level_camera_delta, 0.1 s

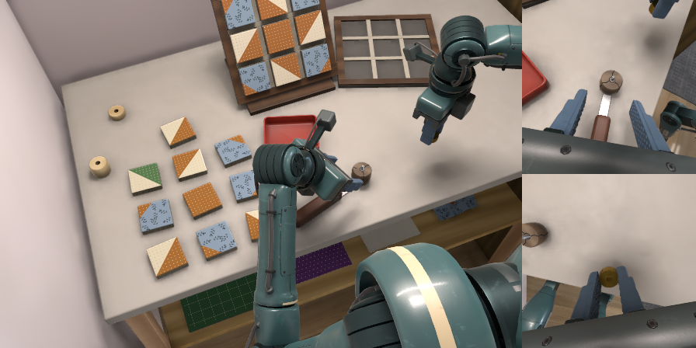R 270 743 610, -1 100 0, 67 0 75, 23. L 103 768 543, 54 72 42, 61 0 -79, 56. Base. Camera 837, -5 81 58, 100 6 0

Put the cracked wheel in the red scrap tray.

R508500502500501499477 L524500517500499500500 B500500500
